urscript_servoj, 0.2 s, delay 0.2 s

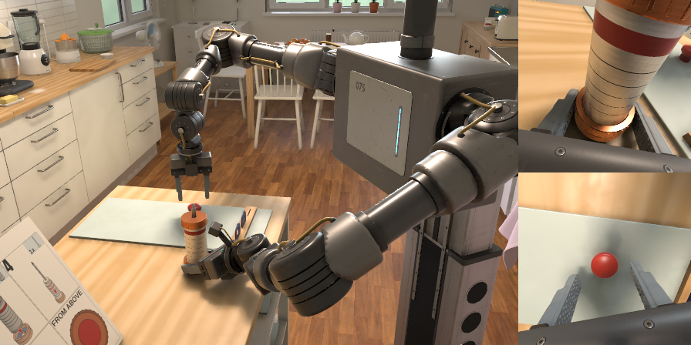R joints 106 59 -126 115 -67 -2 65, 432 -421 72, 0 0 -100, -98 22 -1, 64. L joints 67 4 -121 92 17 -35 -103, 490 -176 17, 46 -78 -42, -86 -51 0, 65. Torso joints 786. Base. Camera 705 816 696, -33 -85 -41, -93 37 -2
servoj([1.8438, 1.0382, -2.1951, 2.0044, -1.1618, -0.0389, 1.1391]) # right
rq_move(107) # right
servoj([1.1653, 0.0701, -2.1067, 1.6095, 0.2955, -0.6037, -1.8029]) # left
rq_move(104) # left
set_torso([0.786])
set_base([0.000, 0.000, 0.0000])

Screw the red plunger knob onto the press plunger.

servoj([1.7263, 1.0380, -2.1437, 1.9619, -1.1323, -0.0951, 1.1041]) # right
servoj([1.1671, 0.0719, -2.1062, 1.6154, 0.2980, -0.6066, -1.8050]) # left
rq_move(127) # left
set_torso([0.785])
set_base([0.000, 0.000, -0.0001])
